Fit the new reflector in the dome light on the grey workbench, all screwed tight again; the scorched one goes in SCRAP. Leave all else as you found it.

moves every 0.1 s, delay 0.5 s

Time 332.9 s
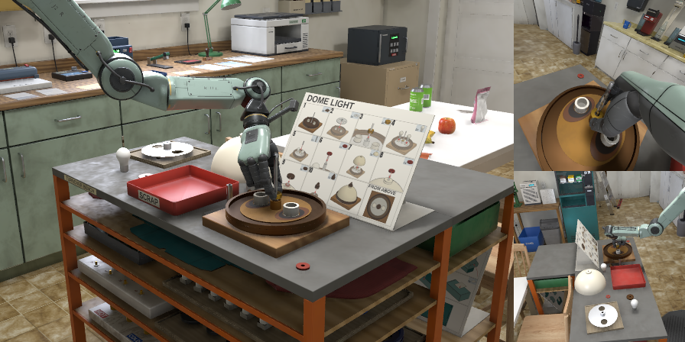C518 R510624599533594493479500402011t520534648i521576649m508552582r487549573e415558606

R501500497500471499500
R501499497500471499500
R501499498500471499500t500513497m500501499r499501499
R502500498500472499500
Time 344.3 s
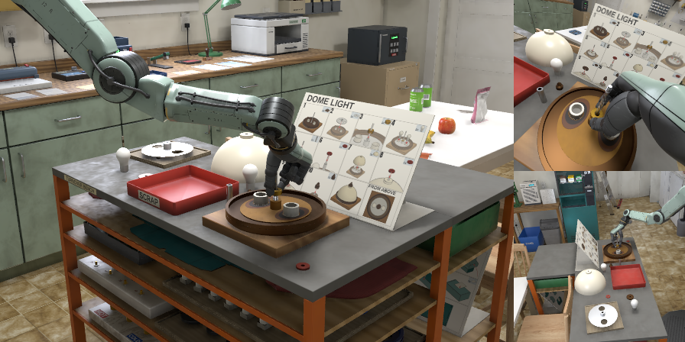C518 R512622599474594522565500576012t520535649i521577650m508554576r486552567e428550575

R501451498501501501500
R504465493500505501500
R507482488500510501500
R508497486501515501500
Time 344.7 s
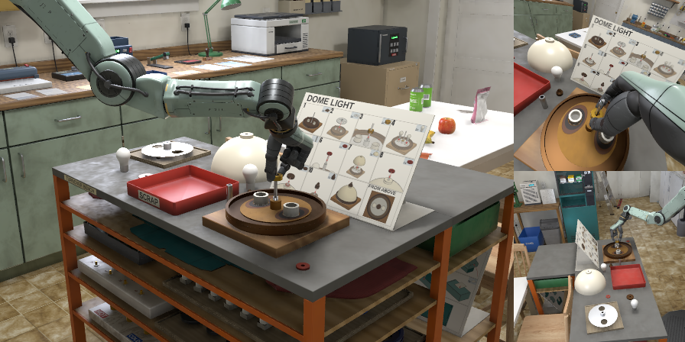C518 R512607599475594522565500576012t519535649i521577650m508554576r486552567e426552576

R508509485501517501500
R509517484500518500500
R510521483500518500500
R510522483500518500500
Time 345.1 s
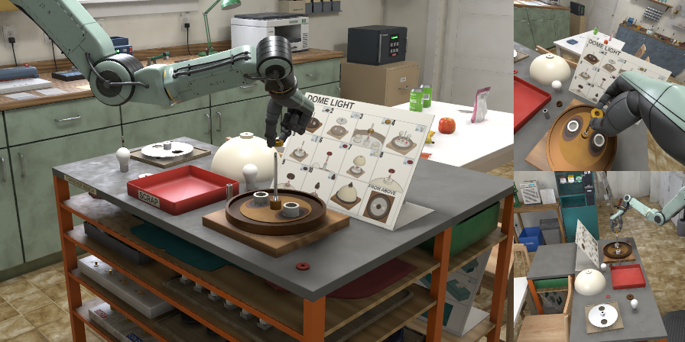C518 R513589597476594523569500572012t519535649i521577650m508554576r486552567e426552574

R509522483499518499500
R509522482499518499500
R510522483500519499500
R510522483500519499500
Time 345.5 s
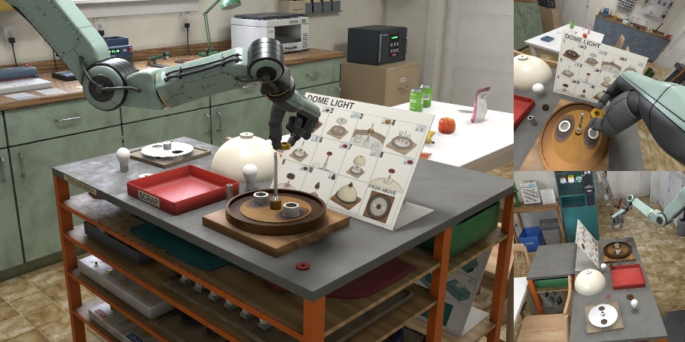C518 R518594590482594530586500551012t519535649i521577650m508554576r486552567e421555573

R509523483499518500500
R509523483499518500500
R510522483499518499500
R510522483499519499500
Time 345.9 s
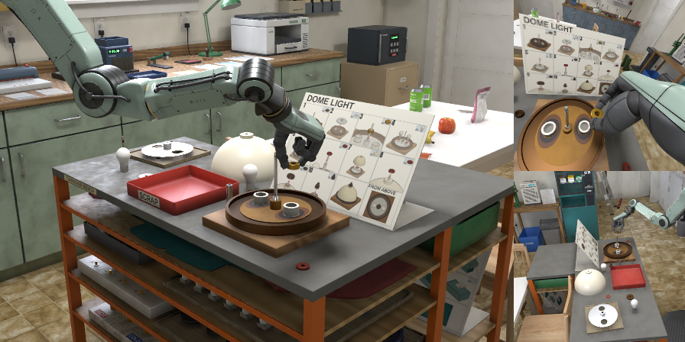C518 R523604581492594534598500522012t519535649i521577650m508554576r486552567e416558573

R510522484499519499500
R510522484499518499500
R509522484499518500500t503513497
R509522484499519500500
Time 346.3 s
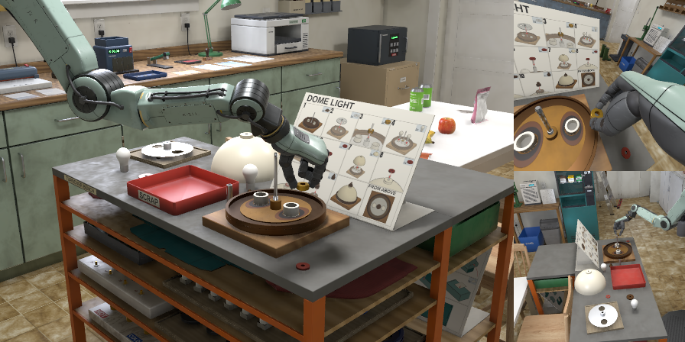C518 R528614574501594535600501495012t519535649i521577650m508554576r486552567e414560574

R510522484499519499500
R510522484499518499500
R510522485499517500500
R508523489499513500500
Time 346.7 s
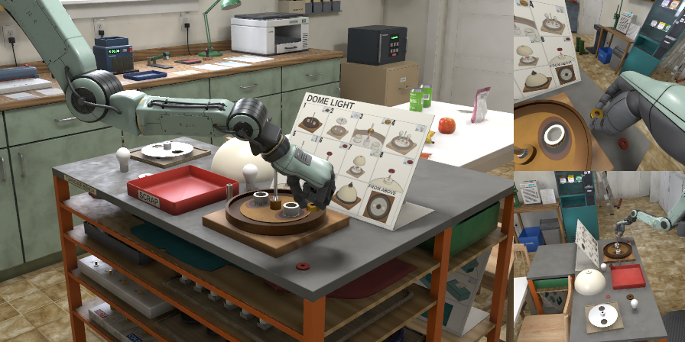C518 R533624566511594533594501467012t520535649i521577650m508554576r486552567e414560574

R505521494499508500500
R501513498
hold
hold
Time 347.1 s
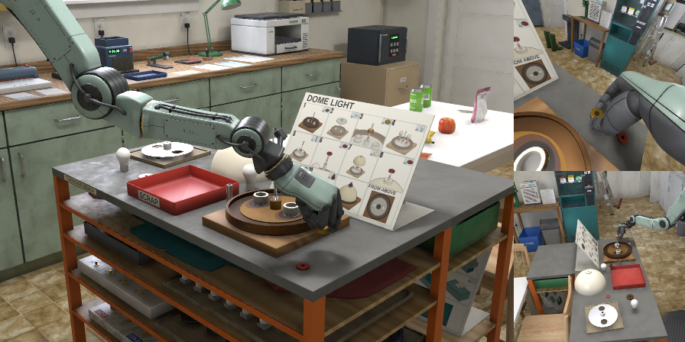C518 R537634559520594529582501442012t521535649i521577650m508554576r486552567e419557574

R500499500499501500500
hold
R500502500
R500505500
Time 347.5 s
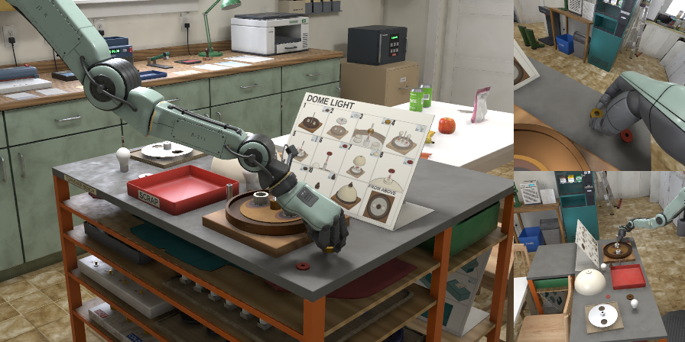C518 R539640557521594527577501437012t521535649i521577650m508554576r486552567e423554574

R500506500
R500505500
R499505500t500507498i500494498
R500502500t500501500i500499500
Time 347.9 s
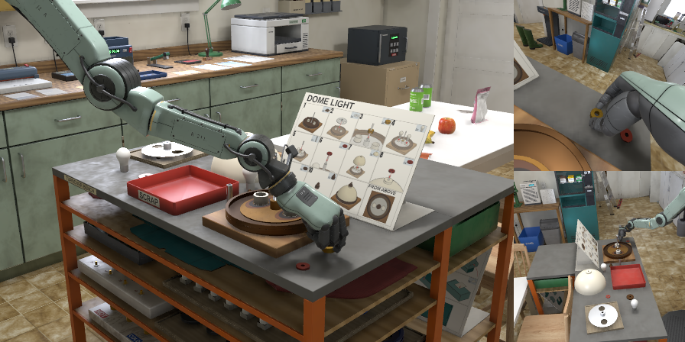C518 R539640557522594526577500436012t521535649i521577650m508554576r486552567e423554574

Rt500499500i500501500
hold
Rt500498500i500500499
Rt500498500i500500499
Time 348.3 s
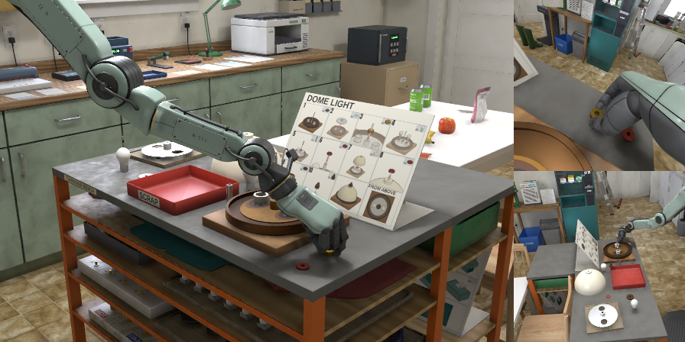C518 R539643557522594526577500436012t521535649i521577650m508554576r486552567e425552574

Rt500494500i500503500
Ri500504500
Rt500494500i500503500
Rt499495500i500501500
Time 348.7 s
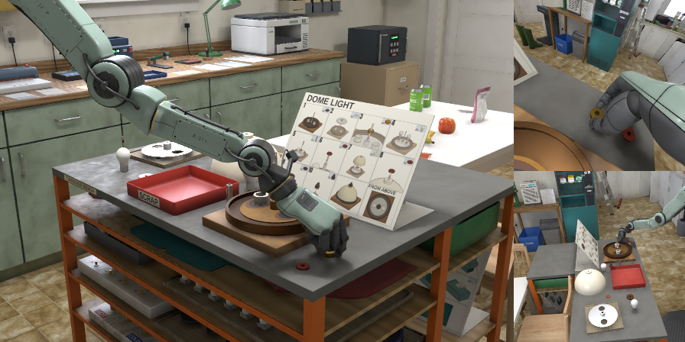C518 R539643557522594526577500436014t521534649i521579650m509554576r486552567e425552574

R500500500i500499500
R500499500
Rt498496500i499501500m500499506r500498505
Rt498498500i499502500m500498509r500499506
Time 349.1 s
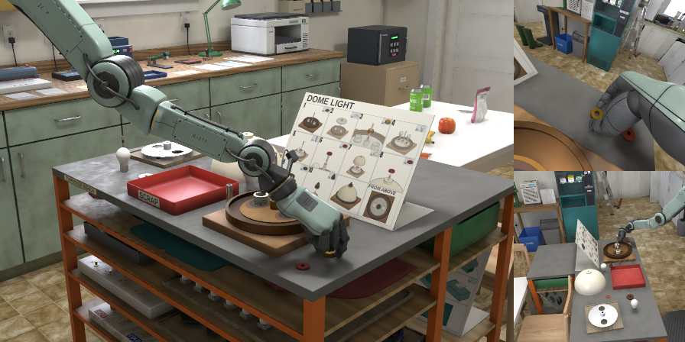C518 R539643557522594526577500436019t521531648i521582650m509554576r486552567e425552574

R500499500t499500500m500498509r500499506
Rt500502500m500498505r500499507
Ri500501500m499499504r500499506
Rm499500503r500499505
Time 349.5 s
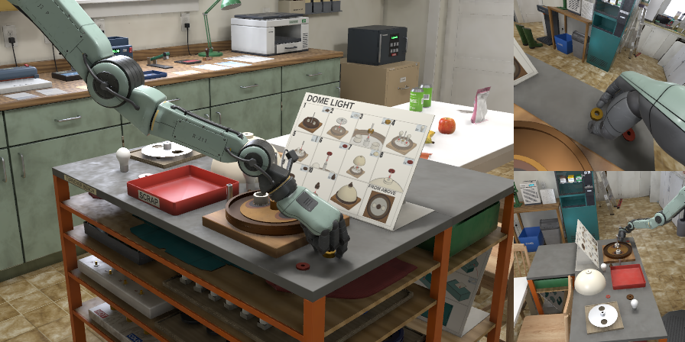C518 R539643557522594526577500436023t521527648i521582650m509554576r486552567e425552574

hold
R500493501m500501502
R500480501
R497471504500499500500
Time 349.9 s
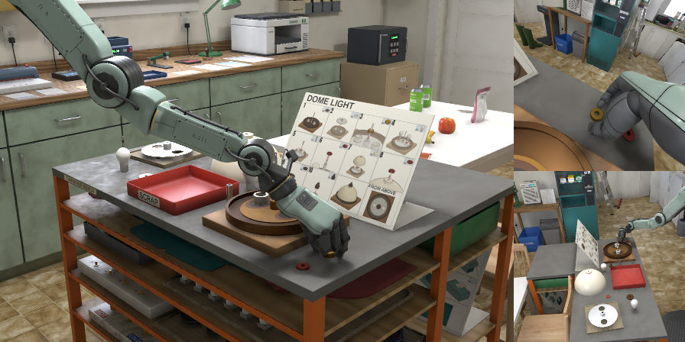C518 R539643557522594526577500436022t520527648i520585650m508551586r486549577e425553574

R494468509500496500500
R491471513500492500500
R491480513500488500500
R491488514500484500500
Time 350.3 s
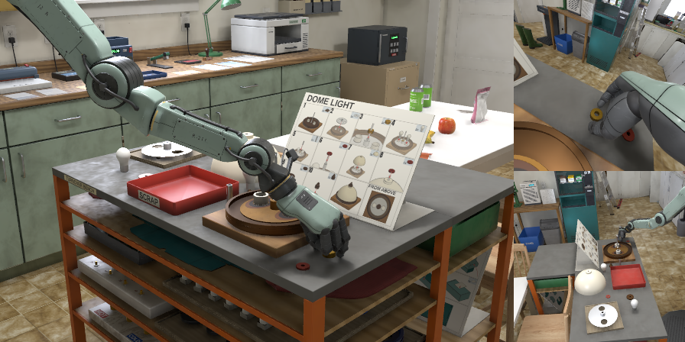C518 R539640557522594526577500436023t520527648i520586650m508552588r486549579e422555575

R490491516501482500500
R488493517501482500500
R487494519501483500500
R486495521501483501500
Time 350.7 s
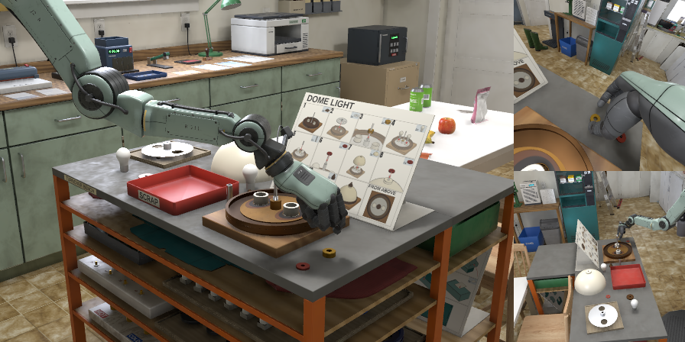C518 R536627561520594527582499443023t520527648i520586650m508552589r486549579e414560577

R486496520500482501500
R487496520501482500500
R487496520501482500500
R487495520501482500500
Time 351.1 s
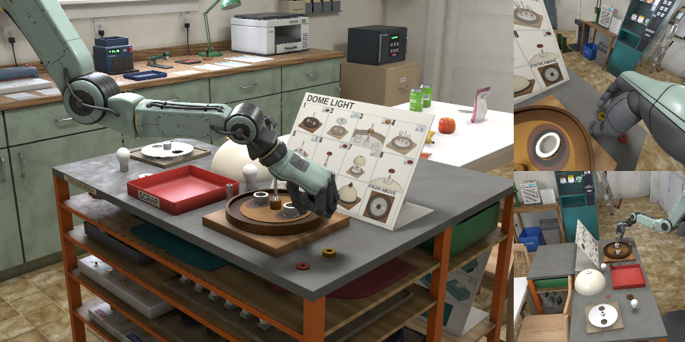C518 R530623570511594532595499469023t520527648i520586650m508552589r486549579e410562576

R486495520501483501500
R486495520501483501500
R487495521501482500500
R489499518500484500500
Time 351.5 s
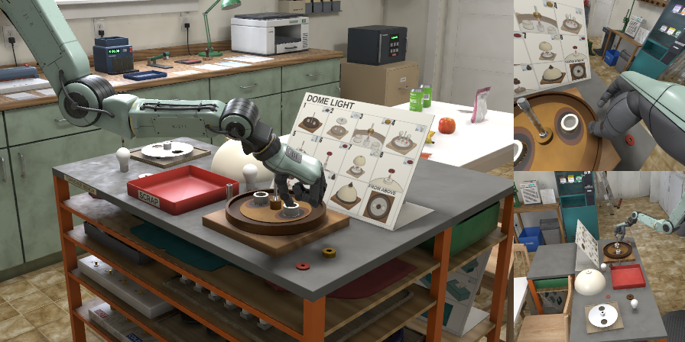C518 R523621579502594533600499495023t520527648i520586650m508552589r486549579e408563577

R492507513500489501500
R495511508501494501500
hold
hold
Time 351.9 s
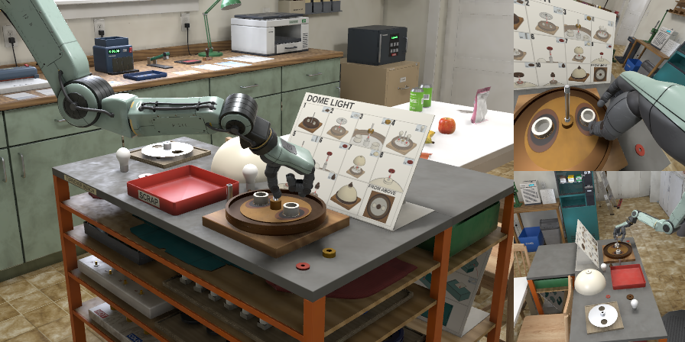C518 R517619588494594533598499522023t520527648i520586650m508552589r486549579e408563577

R500500500
hold
hold
hold
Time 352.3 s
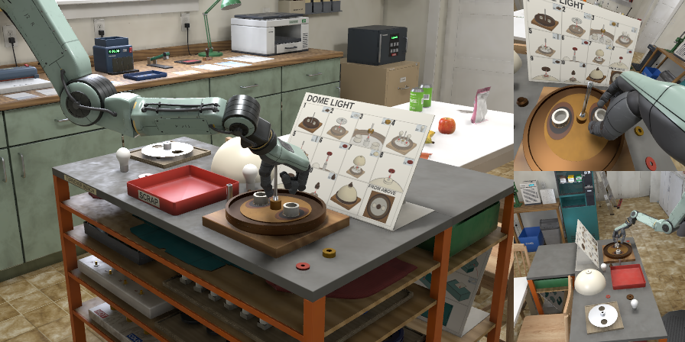C518 R514622591489594532595500532023t520527648i520586650m508552589r486549579e409563577

hold
R496501509
R493504518
R493510517
R496515512500499500500
R498517506
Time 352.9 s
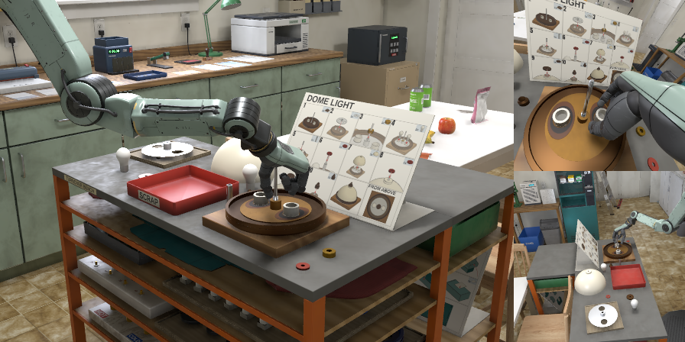C518 R514622592489594532595500532023t520527648i520586650m508552589r486549579e409563577

R500516501
R500510499
hold
hold
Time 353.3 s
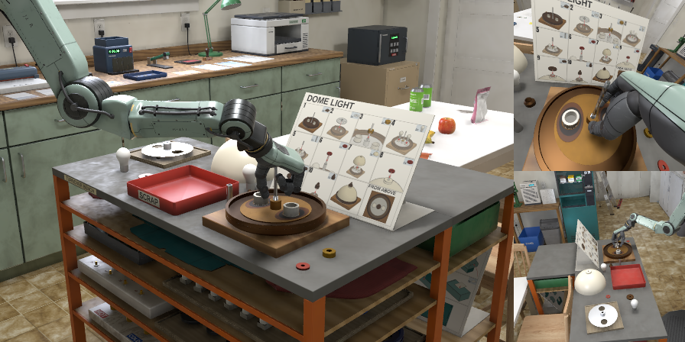C518 R511627599489594532594500533023t520527648i520586650m508552589r486549579e407564580

Rt500501500
Rt500504500i500496500
Rt500508500i501493500
Rt500510500i501490500
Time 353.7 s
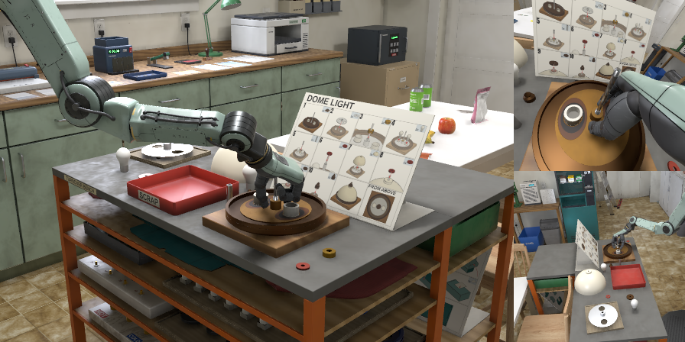C518 R511630598489594532594500533023t520527648i520586650m508552589r486549579e407564580

Rt500503500i500495500
R500500501t500503499i500497499m500500499r500500499
Rt501509497i501490497m500500497r500500497
Rt502517495i503484495m500500496r500500496
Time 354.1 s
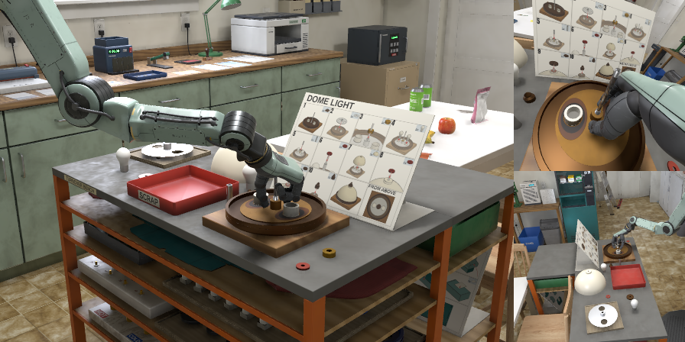C518 R511630598489594532594500533018t520531648i520583650m508552589r486549579e407564580

Rt502517495m500500496
Rt502518495i503483495m500500496r500500497
Rm500500496r500500497
Rm500500496r500500497
Rm500500496r500501497
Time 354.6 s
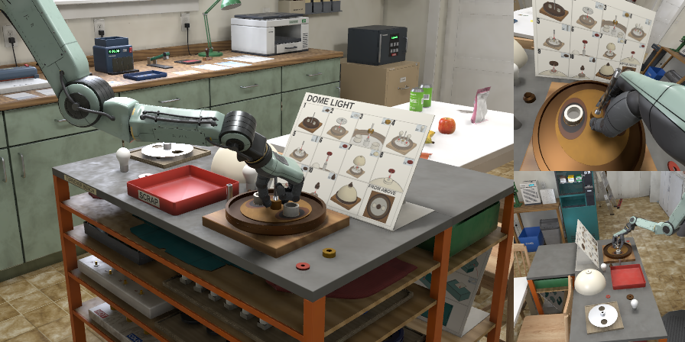C518 R511630599489594532594500533010t520536648i521577649m508552586r486549576e407564580

R500497500
R500486500m500500496r500501497
R500474500
R500463500m500501497r500501497
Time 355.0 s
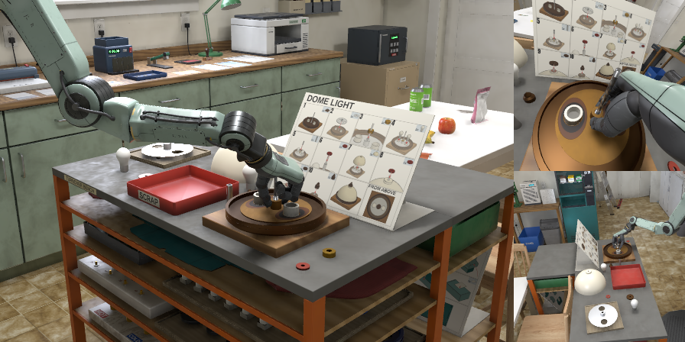C518 R511630599489594532594500533009t520536648i521577649m508552581r486549573e407564580

R500455500
R500452500
R500452500
R500452500
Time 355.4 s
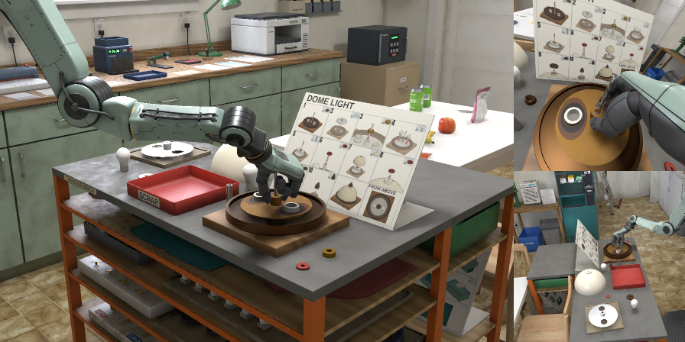C518 R512624598489594532594500533010t520536648i521577649m508552577r486550570e406565580

R499453502
R496457511500499501500
R492465521500498501500
R488485532500496501500
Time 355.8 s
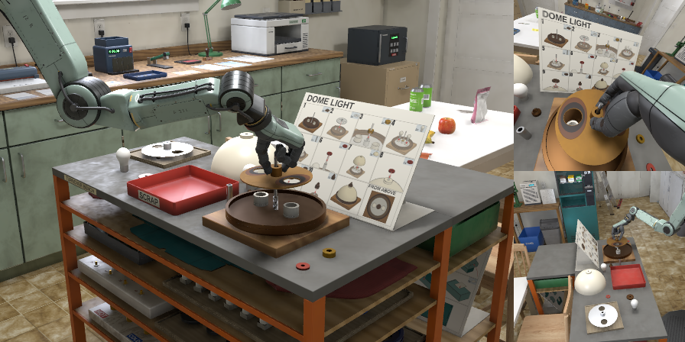C518 R512604598490594532595499532010t520536648i521577649m508553576r486551568e406564580

R485504540500495501500
R484514543501495500500
R484515542501495500500
R482517540500495500500
